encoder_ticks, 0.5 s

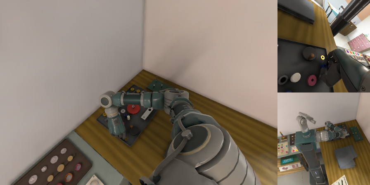R joints 36 45 -56 89 86 -101 -122, 383 -205 10, 1 0 -100, -93 38 0, 4, tips 18 32 106, 18 60 108, 6 43 67, -9 40 59, -21 40 53. Torso joints 764. Base. Head -46 48. Camera 108 -61 684, 47 -48 -75, -72 -70 0
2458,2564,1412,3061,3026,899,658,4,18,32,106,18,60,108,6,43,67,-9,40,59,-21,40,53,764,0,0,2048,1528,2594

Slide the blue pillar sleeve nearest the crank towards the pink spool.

2555,2523,1310,3001,3010,857,531,0,18,34,105,19,56,106,6,44,64,-10,42,58,-21,41,52,764,0,0,2048,1529,2594
